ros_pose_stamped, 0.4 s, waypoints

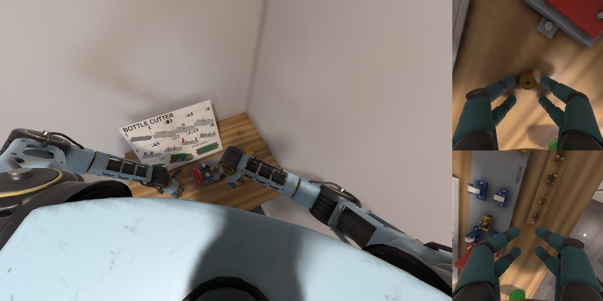R 307 41 131, 0 0 -100, -57 -82 0, 22, tips 19 -19 131, 19 19 131, -19 19 131, -19 -19 131. L 220 310 18, 0 0 -100, -41 -91 0, 38, tips 18 27 131, 19 -27 131, -19 -27 131, -19 27 131. Base. Camera 114 16 803, 44 10 -89, 22 -98 0
right_pose: {position: {x: 0.3073, y: 0.0409, z: 0.1306}, orientation: {x: -0.955, y: 0.298, z: -0.001, w: 0.001}}
right_gripper: {position: 0.0224}
right_thumb: {thumb_x: 0.0186, thumb_y: -0.0194, thumb_z: 0.1314}
right_index: {index_x: 0.0186, index_y: 0.0192, index_z: 0.1308}
right_middle: {middle_x: -0.0186, middle_y: 0.0194, middle_z: 0.1314}
right_ring: {ring_x: -0.0186, ring_y: -0.0193, ring_z: 0.1306}
left_pose: {position: {x: 0.2202, y: 0.3096, z: 0.0181}, orientation: {x: 0.978, y: -0.210, z: -0.002, w: 0.001}}
left_gripper: {position: 0.0379}
left_thumb: {thumb_x: 0.0185, thumb_y: 0.0274, thumb_z: 0.1311}
left_index: {index_x: 0.0186, index_y: -0.0267, index_z: 0.1315}
left_middle: {middle_x: -0.0186, middle_y: -0.0266, middle_z: 0.1311}
left_ring: {ring_x: -0.0186, ring_y: 0.0269, ring_z: 0.1311}
base: {forward: 0.0000, left: 0.0000, turn_left: 0.000}

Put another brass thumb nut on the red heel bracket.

right_pose: {position: {x: 0.3072, y: 0.0409, z: 0.1306}, orientation: {x: -0.955, y: 0.298, z: -0.001, w: 0.001}}
right_index: {index_x: 0.0186, index_y: 0.0191, index_z: 0.1308}
right_middle: {middle_x: -0.0186, middle_y: 0.0193, middle_z: 0.1314}
right_ring: {ring_x: -0.0186, ring_y: -0.0194, ring_z: 0.1305}
left_pose: {position: {x: 0.2201, y: 0.3105, z: 0.0167}, orientation: {x: 0.978, y: -0.210, z: -0.001, w: 0.001}}
left_gripper: {position: 0.0303}
left_thumb: {thumb_x: 0.0184, thumb_y: 0.0224, thumb_z: 0.1311}
left_index: {index_x: 0.0186, index_y: -0.0207, index_z: 0.1315}
left_middle: {middle_x: -0.0186, middle_y: -0.0216, middle_z: 0.1311}
left_ring: {ring_x: -0.0186, ring_y: 0.0219, ring_z: 0.1311}
base: {forward: -0.0001, left: 0.0000, turn_left: 0.000}
